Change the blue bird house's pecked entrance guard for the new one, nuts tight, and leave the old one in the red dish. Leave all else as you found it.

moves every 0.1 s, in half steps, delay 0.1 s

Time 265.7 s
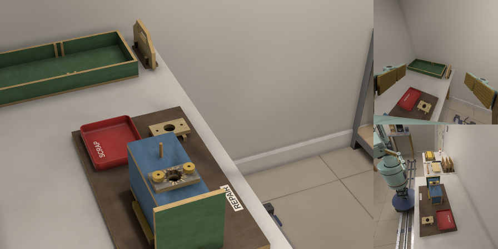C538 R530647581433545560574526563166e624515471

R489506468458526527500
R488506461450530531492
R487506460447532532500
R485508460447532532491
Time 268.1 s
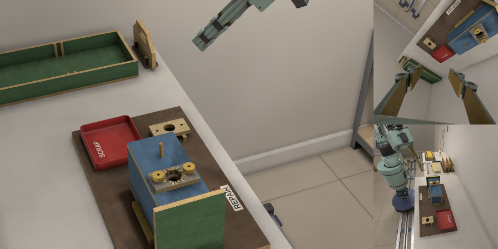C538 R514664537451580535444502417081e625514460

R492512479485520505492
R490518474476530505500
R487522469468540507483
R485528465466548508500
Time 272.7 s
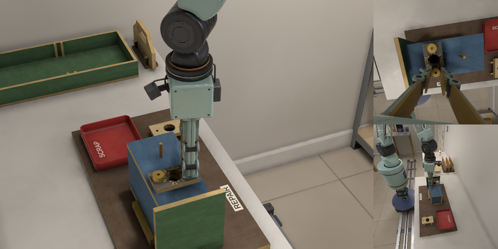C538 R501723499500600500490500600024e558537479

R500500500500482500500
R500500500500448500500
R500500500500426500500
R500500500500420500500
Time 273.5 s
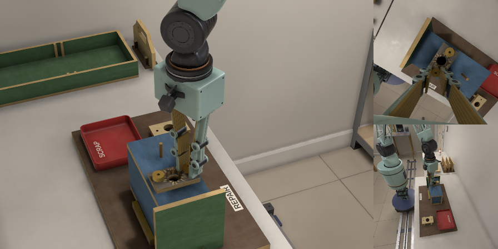C538 R501723499500600500418500557024e558537479

R500500500500418500500
R500500500500418500500
R500500500500418500500
R500500500500420500500
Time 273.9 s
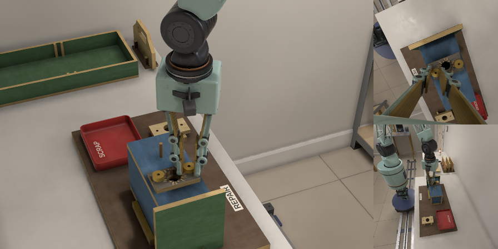C538 R501723499500600500400500498024e558537479

R500500500500420500500
R500500500500418500500
R500500500500418500500
R500500500500420500500
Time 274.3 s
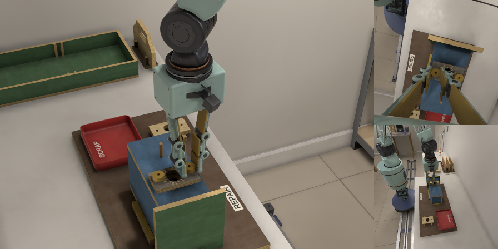C538 R501723499500600500420500440024e558537479

R500500500500420500500
R500500500500418500500
R500500500500418500500
R500500500500418500500
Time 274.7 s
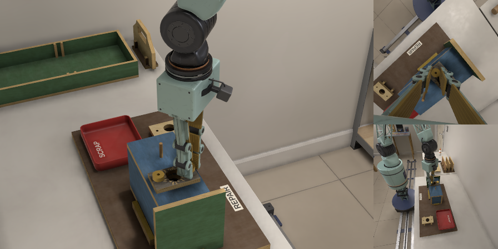C538 R501723499500600500469500405024e558537479

R500500500500418500500
R500500500500420500500
R500500500500420500500
R500500500500418500500
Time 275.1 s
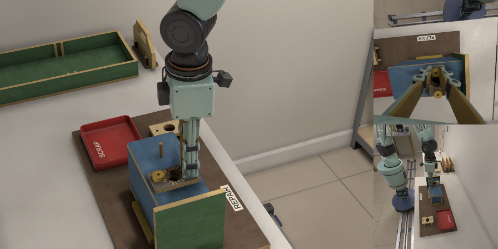C538 R501723499500600500522500402024e558537479

R500500500500418500500
R501500502500418500500
R501500502500418500500
R500500500500418500500
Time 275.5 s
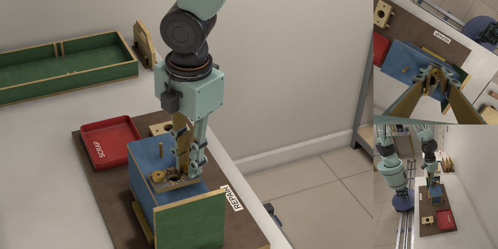C538 R501723499500600500580500439024e558537479

R500500500500420500500
R500500500500420500500
R501500502500418500500
R501500502500418500500
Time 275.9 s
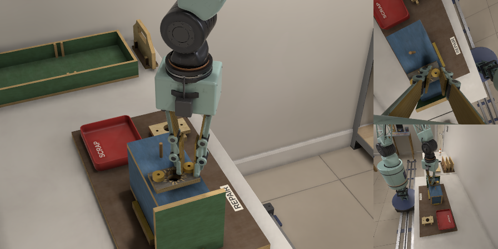C538 R501723499500600500600500496024e558537479

R500500500500426500511
R500500500500456500500
hold
hold
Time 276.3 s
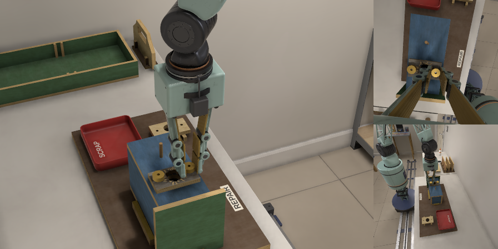C538 R501723499500600500592500539035e558537479

R500500500500510500500
R500500500500538500500
R500500500500566500500
R500500500500580500500
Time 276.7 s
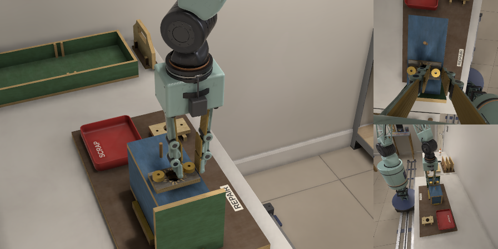C538 R501723499500600500598500520035e558537479

R500500500500582500500
R500500500500580500500
R500500500500580500500
R500500500500582500500
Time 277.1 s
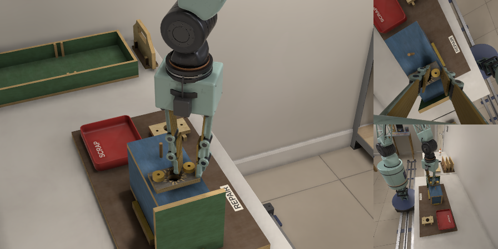C538 R501723499500600500592500460035e558537479

R500500500500582500500
R500500500500580500500
R500500500500580500500
R500500500500580500500
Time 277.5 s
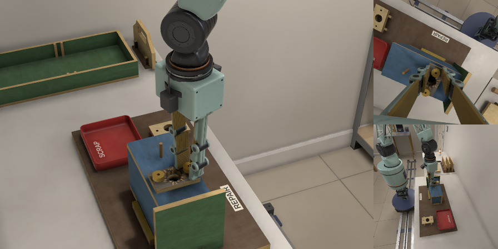C538 R501723499500600500552500415035e558537479

R500500500500582500500
R500500500500582500500
R500500500500580500500
R500500500500580500500
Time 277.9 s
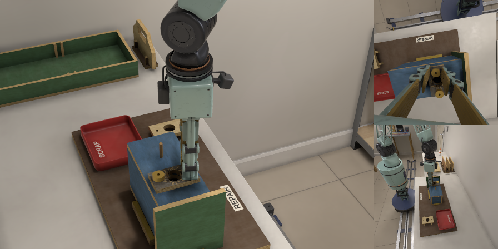C538 R501723499500600500492500400035e558537479

R500500500500580500500
R500500500500580500500
R500500500500580500500
R500500500500582500500
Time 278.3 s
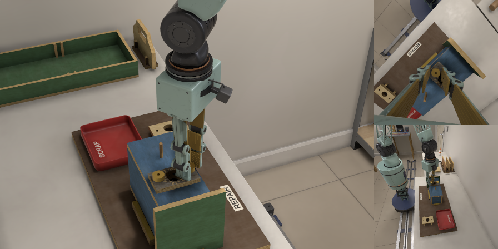C538 R501723499500600500443500418035e558537479

R500500500500582500500
R500500500500580500500
R500500500500580500500
R500500500500580500500
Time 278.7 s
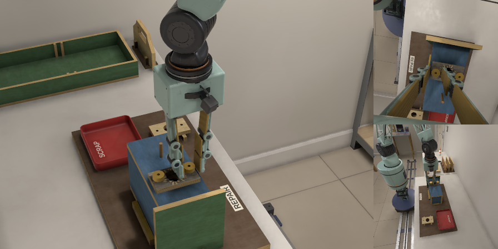C538 R501723499500600500404500473035e558537479

R500500500500580500500
R500500500500580500500
R500500500500582500500
R500500500500582500500
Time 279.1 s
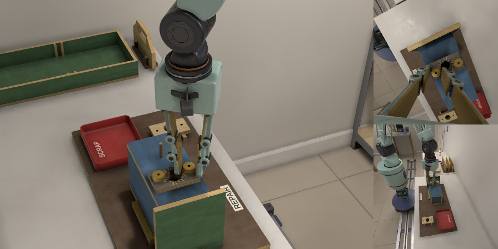C538 R501723499500600500406500534035e558537479

R498500501500580500500
R498500501501580502500
R500500500501582502500
R502500499500582500500
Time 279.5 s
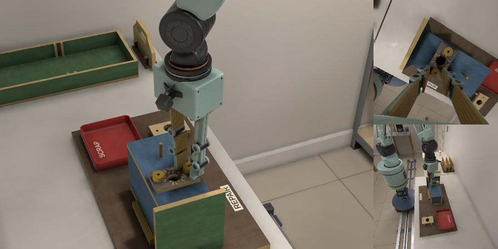C538 R501723499500600500443500582035e558537479

R500500500500580500500
R500500500500580500500
R500500500500568500500
R500502500500536500500
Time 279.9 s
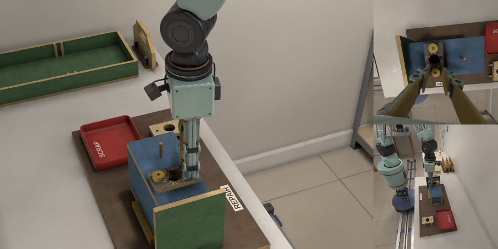C538 R501723499500600500500500600035e558537479

R500500500500510500500
hold
hold
R500500500500500500475
R500500500500494500500
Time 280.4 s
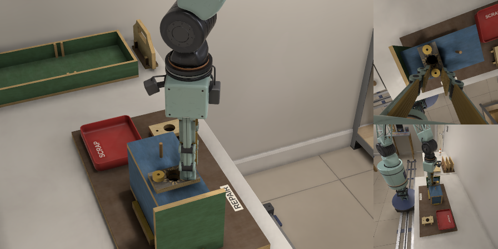C538 R501723499500600500509500600035e558537479

R500500500500466500500
R500500500500436500500
R500500500500422500500
R500500500500418500500
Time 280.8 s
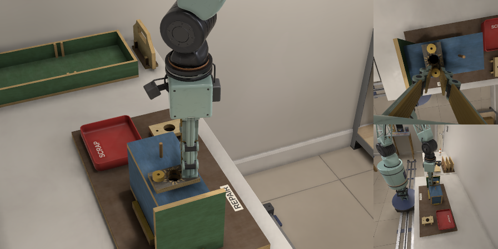C538 R501723499500600500477500597024e558537479

R500500500500418500500
R500500500500420500500
R500500500500420500500
R500500500500420500500
